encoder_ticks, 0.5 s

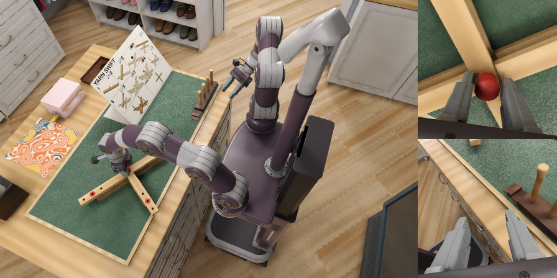R joints 69 6 45 106 -138 -70 -162, 258 -310 151, 40 71 -58, 87 -50 -1, 46. L joints 1 37 20 77 0 46 -155, 530 195 90, 0 0 -100, 43 -90 0, 37. Torso joints 767. Base. Camera -36 528 1214, 22 -46 -86, -92 -39 -3
2834,2119,2565,3257,480,1254,210,46,2057,2469,2273,2922,2049,2573,279,37,767,0,0,2048

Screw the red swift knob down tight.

2834,2119,2565,3257,480,1255,210,46,2058,2467,2275,2920,2049,2573,997,37,767,0,0,2048
